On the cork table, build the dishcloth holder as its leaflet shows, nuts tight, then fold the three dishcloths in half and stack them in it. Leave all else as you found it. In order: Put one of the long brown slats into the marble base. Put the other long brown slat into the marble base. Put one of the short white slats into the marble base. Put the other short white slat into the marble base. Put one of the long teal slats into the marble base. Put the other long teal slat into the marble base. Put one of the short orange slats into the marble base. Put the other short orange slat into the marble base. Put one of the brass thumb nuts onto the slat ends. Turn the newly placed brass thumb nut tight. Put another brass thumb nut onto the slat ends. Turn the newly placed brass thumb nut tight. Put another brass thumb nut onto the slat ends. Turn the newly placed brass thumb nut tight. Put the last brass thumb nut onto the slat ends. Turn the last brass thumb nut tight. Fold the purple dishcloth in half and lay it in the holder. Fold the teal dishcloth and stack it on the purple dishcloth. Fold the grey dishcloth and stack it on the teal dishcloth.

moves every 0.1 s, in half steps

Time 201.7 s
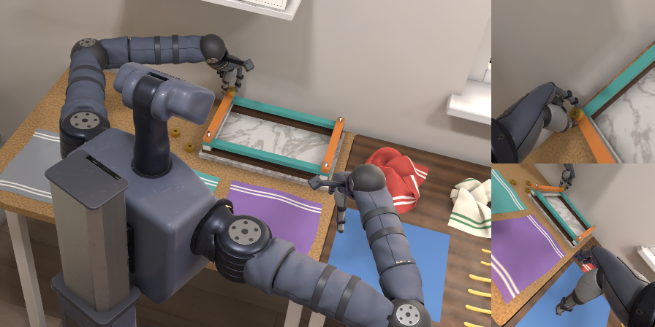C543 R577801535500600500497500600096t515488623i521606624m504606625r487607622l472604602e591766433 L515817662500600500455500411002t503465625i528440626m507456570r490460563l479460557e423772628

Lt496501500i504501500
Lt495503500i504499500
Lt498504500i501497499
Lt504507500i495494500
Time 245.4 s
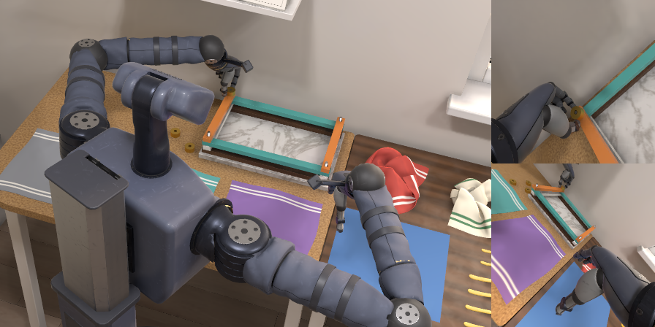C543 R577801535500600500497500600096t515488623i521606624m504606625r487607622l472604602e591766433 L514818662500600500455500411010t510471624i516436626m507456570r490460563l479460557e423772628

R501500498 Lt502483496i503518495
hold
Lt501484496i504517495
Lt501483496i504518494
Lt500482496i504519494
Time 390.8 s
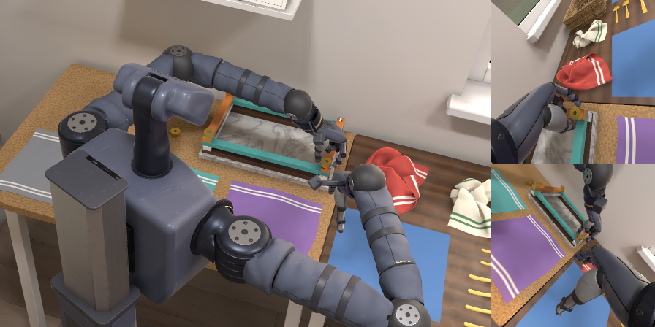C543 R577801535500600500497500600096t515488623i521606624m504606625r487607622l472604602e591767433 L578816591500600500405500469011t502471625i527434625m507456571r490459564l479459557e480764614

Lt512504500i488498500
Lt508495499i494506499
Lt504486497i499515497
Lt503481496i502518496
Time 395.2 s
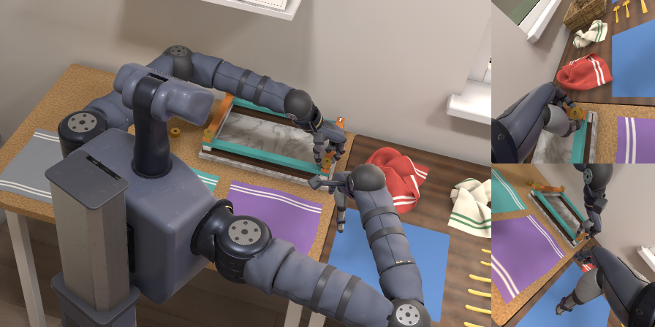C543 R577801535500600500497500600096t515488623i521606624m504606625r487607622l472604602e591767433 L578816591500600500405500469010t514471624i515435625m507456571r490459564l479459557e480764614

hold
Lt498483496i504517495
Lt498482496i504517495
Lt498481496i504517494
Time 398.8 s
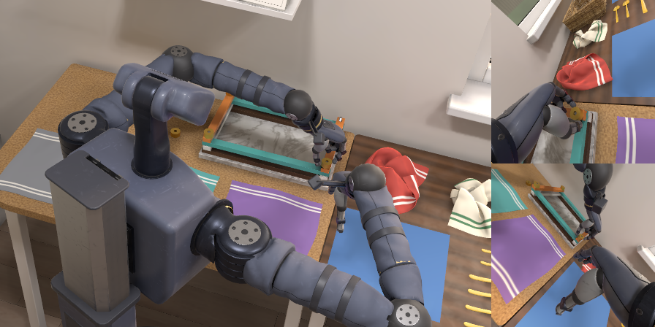C543 R577801535500600500497500600096t515488623i521606624m504606625r487607622l472604602e591767433 L578817591500600500405500469016t514475624i516432625m507456571r490459564l479459557e480764614

Lt503483497i501517497
Lt498482496i502518496
hold
Lt498483496i503517495
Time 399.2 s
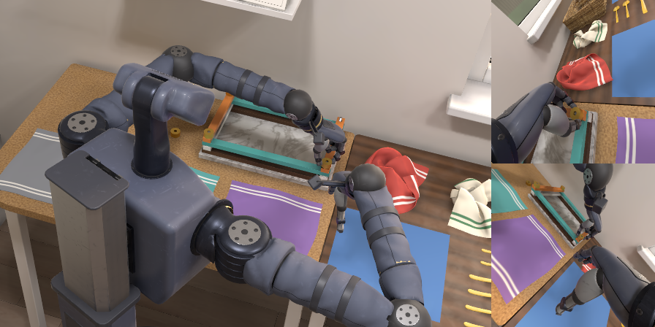C543 R577801535500600500497500600096t515488623i521606624m504606625r487607622l472604602e591767433 L578816591500600500405500469011t512471625i516435626m507456571r490459564l479459557e480764614

Lt498483495
Lt499482495i504518494
Lt499481496i503518494
Lt500480496i503518494
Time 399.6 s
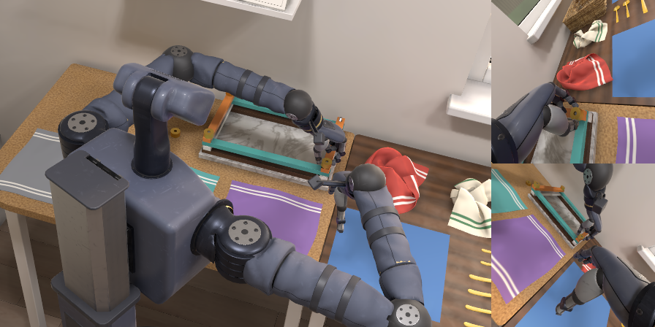C543 R577801535500600500497500600096t515488623i521606624m504606625r487607622l472604602e591767433 L578817591500600500405500469008t506469624i522436626m507456571r490459564l479459557e480764614

Lt502480497i501519494
Lt504481497
Lt497499501i503504500
Lt497502501i504501500
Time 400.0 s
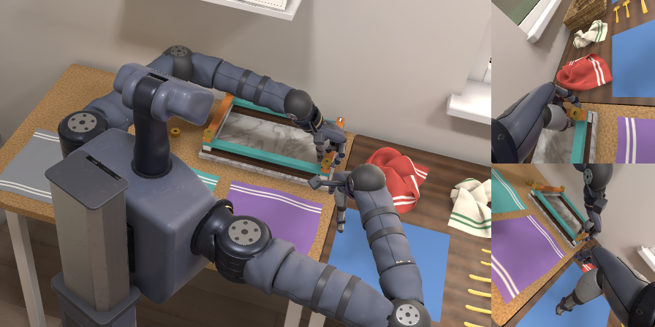C543 R577801535500600500497500600096t515488623i521606624m504606625r487607622l472604602e591767433 L578816591500600500405500469002t499465624i529439626m507456571r490459564l479459557e480764614

Lt496504501i505499500
Lt499504500i502498500
Lt504506500i496494500
Lt511508500i488492500
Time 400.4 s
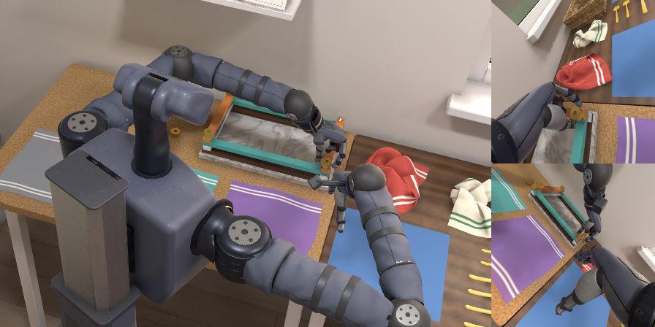C543 R577801535500600500497500600096t515488623i521606624m504606625r487607622l472604602e591767433 L578817591500600500405500469009t500470625i529436626m507456571r490459564l479459557e480764614

Lt515508500i485493500
Lt512504499i488498499
Lt507495498i494506498
Lt504485497i500515497
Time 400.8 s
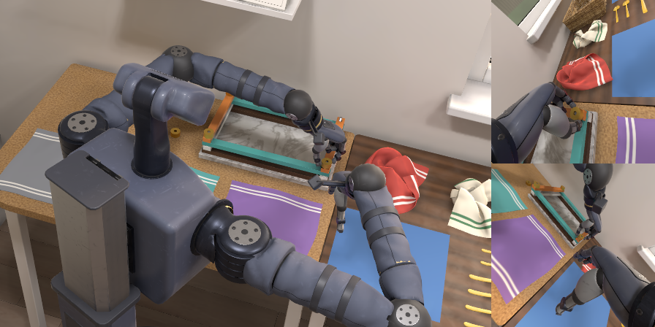C543 R577801535500600500497500600096t515488623i521606624m504606625r487607622l472604602e591767433 L578817591500600500405500469014t514473624i515433625m507456571r490459564l479459557e480764614

Lt503482496i502518496
Lt499483496i503517496
Lt498483496
Lt498483496i504517495
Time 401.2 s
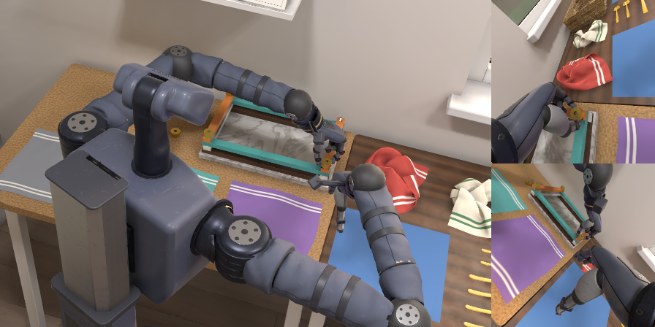C543 R577801535500600500497500600096t515488623i521606624m504606625r487607622l472604602e591767433 L578816591500600500405500469010t511471624i517435626m507456571r490459564l479459557e480764614

Lt499482496
Lt500481496i504517494
Lt501481496i503518494
Lt502481497
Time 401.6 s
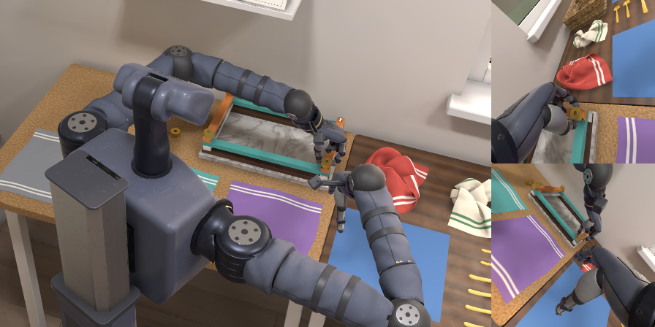C543 R577801535500600500497500600096t515488623i521606624m504606625r487607622l472604602e591767433 L578817592500600500405500469005t504466624i525438625m507456571r490459564l479459557e480764614

Lt504481497i499518494
Li497518495
Lt497501501i503502500
Lt496505501i504499500
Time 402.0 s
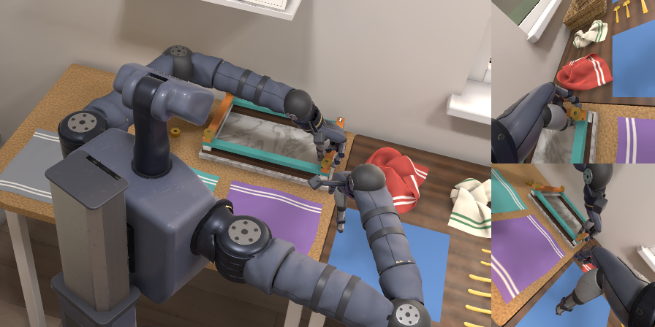C543 R577801535500600500497500600096t515488623i521606624m504606625r487607622l472604602e591767433 L578816591500600500405500469001t498464624i529440626m507456571r490459564l479459557e480764614

Li503498500
Lt502507500i499495500
Lt509508500i492492500
L499500502t515509500i487492500
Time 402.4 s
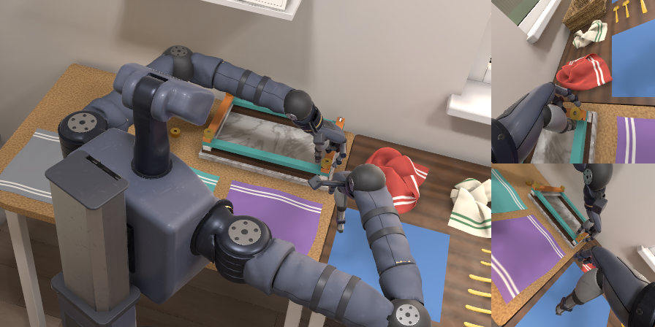C543 R577801535500600500497500600096t515488623i521606624m504606625r487607622l472604602e591767433 L578817591500600500405500469012t503472625i526433626m507456571r490459564l479459557e480764614

Lt514507500i486495500
Lt509499499i492503499
Lt504489498i497512498
L500500500t502482496i501518496
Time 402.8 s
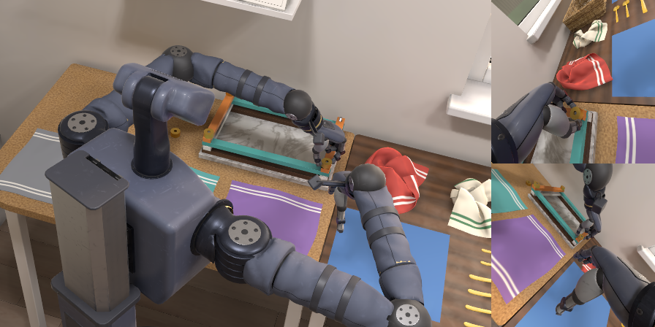C543 R577801535500600500497500600096t515488623i521606624m504606625r487607622l472604602e591767433 L578817591500600500405500469012t514472624i515434625m507456571r490459564l479459557e480764614

Lt498483496i502517496
Lt498483496i503516495
Lt498483496i504516495
Lt498482496i504517495
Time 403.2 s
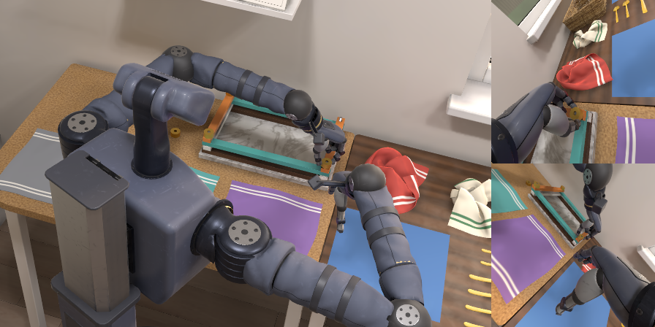C543 R577801535500600500497500600096t515488623i521606624m504606625r487607622l472604602e591767433 L578817591500600500405500469010t510471624i517436625m507456571r490459564l479459557e480764614

Lt499481496i504517495
Lt500481496i503517494
Lt501481496i502518494
Lt503481497i501518495
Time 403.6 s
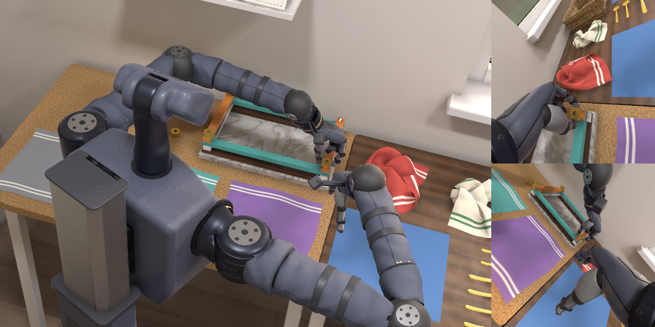C543 R577801535500600500497500600096t515488623i521606624m504606625r487607622l472604602e591767433 L578817591500600500405500469005t504467624i524438625m507456571r490459564l479459557e480764614

Lt504481497i499518495
Lt497498500i504503500
Lt496502500i504499499
Lt495504500i504498499
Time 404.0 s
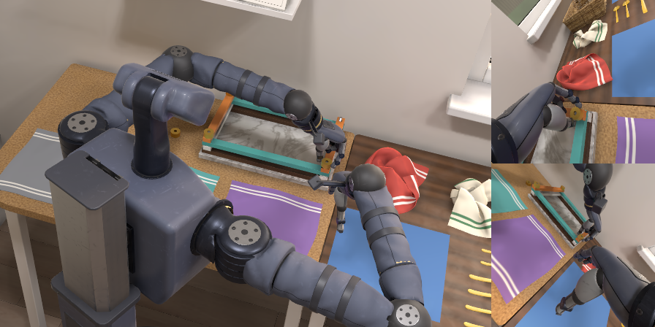C543 R577801535500600500497500600096t515488623i521606624m504606625r487607622l472604602e591767433 L578817591500600500405500469003t499466624i530440625m507456571r490459564l479459557e480764614

Lt498505500i501496499
Lt505507500i495493500
Lt512508500i488492500
Lt515507500i485494500
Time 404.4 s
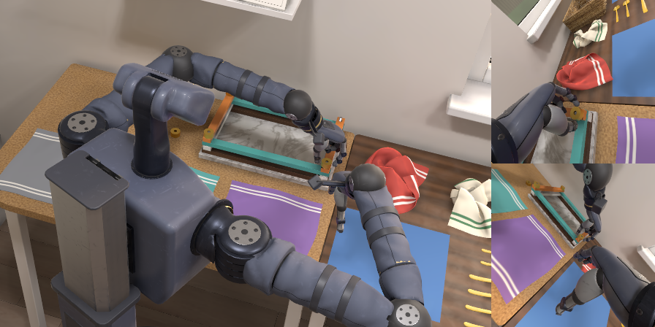C543 R577801535500600500497500600096t515488623i521606624m504606625r487607622l472604602e591767433 L578817591500600500405500469014t505473625i523432625m507456571r490459564l479459557e480764614

Lt511502500i489499500
Lt507493499i495508499
Lt503484497i500516497
Lt503482496i502518496
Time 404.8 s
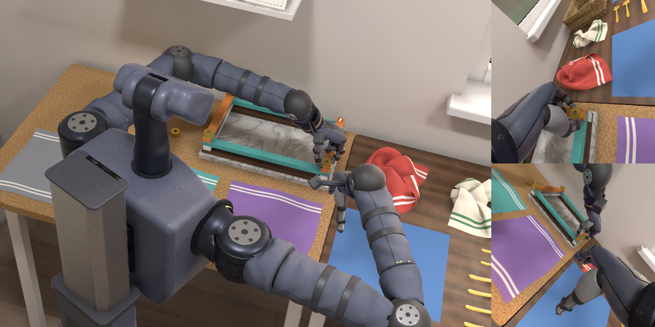C543 R577801535500600500497500600096t515488623i521606624m504606625r487607622l472604602e591767433 L578817591500600500405500469011t514471624i515435625m507456571r490459564l479459557e480764614

Lt498484496i503516496
Lt498484496
Lt497483496i504516495
Lt498482496i504517495
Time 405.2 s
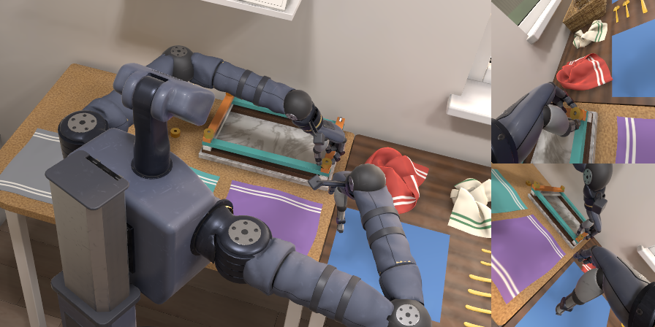C543 R577801535500600500497500600096t515488623i521606624m504606625r487607622l472604602e591767433 L578817591500600500405500469009t510470624i518436625m507456571r490459564l479459557e480764614

Lt499481496i504517495
Lt500481496i503518494
Lt502481497
Lt503481497i500518495
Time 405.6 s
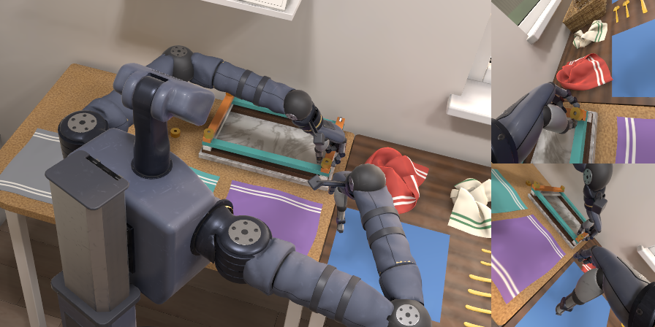C543 R577801535500600500497500600096t515488623i521606624m504606625r487607622l472604602e591767433 L578817591500600500405500469004t503466625i525438625m507456571r490459564l479459557e480764614

hold
Lt496500500i504502500
Lt495503500i505498500
Lt496505500i503497500
